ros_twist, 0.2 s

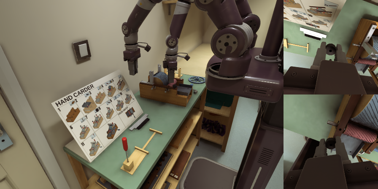R 367 -13 183, 0 1 -100, 58 -81 -1, 24. L 519 143 264, 2 0 -100, 10 -100 0, 24. Base. Camera -5 798 581, 52 -71 -48, -83 -56 -7

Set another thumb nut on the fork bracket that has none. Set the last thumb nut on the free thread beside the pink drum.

right_twist: {linear: {x: 0.000, y: -0.004, z: 0.000}, angular: {x: 0.00, y: 0.00, z: 0.00}}
right_gripper: {position: 0.000}
left_twist: {linear: {x: 0.000, y: -0.006, z: 0.001}, angular: {x: 0.00, y: 0.00, z: 0.00}}
left_gripper: {position: 0.000}
cmd_vel: {linear: {x: 0.003, y: -0.284}, angular: {z: 0.00}}
